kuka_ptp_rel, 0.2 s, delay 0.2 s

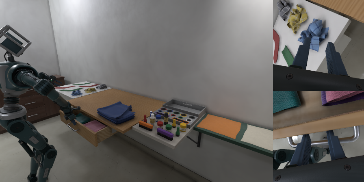R joints 46 85 -99 119 -132 27 55, 297 -338 782, 29 24 -93, 1 -97 -24, 30. L joints 109 84 -131 135 20 -40 -171, 452 282 1003, 79 -18 -58, -61 -29 -74, 29. Torso joints 441. Base. Camera -163 -1512 1403, 71 64 -29, 67 -74 -1

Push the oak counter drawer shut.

R: PTP_REL {A1 3.96, A2 -1.29, A3 -3.87, A4 -1.11, A5 -2.54, A6 -0.71, A7 2.91}
L: PTP_REL {A1 -0.31, A2 -0.14, A3 -0.10, A4 -0.12, A5 -0.61, A6 0.11, A7 0.49}
SET_torso({t1 1.7})
